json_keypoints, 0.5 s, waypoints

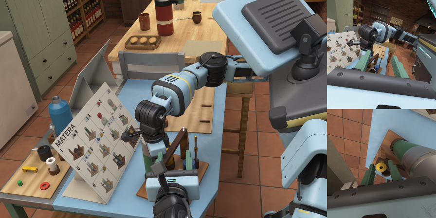R 512 126 184, 0 0 -100, 50 -87 0, 37. L 407 281 384, 20 -98 -7, -98 -21 5, 57. Base. Camera 254 812 909, 25 -78 -57, -96 -25 -8
{"right": {"points": [512.4, 126.9, 303.9, 498.0, 151.1, 183.8, 526.4, 101.8, 184.0]}, "left": {"points": [382.9, 398.1, 392.7, 369.5, 273.0, 385.7, 444.8, 288.8, 382.3]}, "base": [0.0, 0.0, 0.000]}

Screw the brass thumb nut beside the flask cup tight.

{"right": {"points": [511.4, 127.5, 303.8, 483.2, 127.8, 183.7, 540.1, 126.4, 183.9]}, "left": {"points": [384.1, 398.1, 393.4, 369.5, 273.2, 385.8, 445.0, 288.3, 382.3]}, "base": [0.1, -0.4, 0.000]}
